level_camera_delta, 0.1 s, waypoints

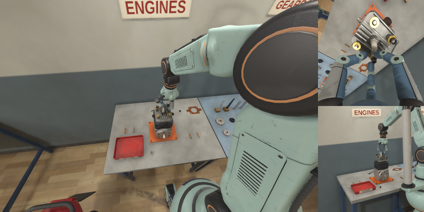R 54 474 401, 0 100 1, -29 -1 96, 22, tips 0 -18 146, 17 7 147, -17 10 147. Base. Head -8 50. Camera 744, 0 76 64, 100 0 0

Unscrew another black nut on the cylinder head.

R501500511500500501499t500500500i499499500m503502499 B500500500 E501498
